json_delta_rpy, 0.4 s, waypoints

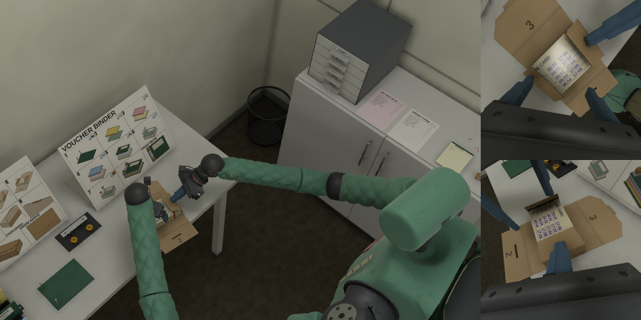R 862 31 57, 35 65 -67, 88 -48 0, 0. L 871 138 73, -1 -25 -97, -95 -30 8, 96. Base. Camera 120 807 1848, 30 -49 -82, -80 -60 7

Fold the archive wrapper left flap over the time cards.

{"right": {"position": {"x": 0.7, "y": 2.3, "z": -6.4}, "rotation": {"roll": 0.3, "pitch": -0.1, "yaw": -1.5}}, "left": {"position": {"x": 7.8, "y": -21.1, "z": 0.3}, "rotation": {"roll": 3.2, "pitch": 3.4, "yaw": 17.6}}, "base": {"forward": 0.0, "left": 0.1, "turn_left": 0.0}}
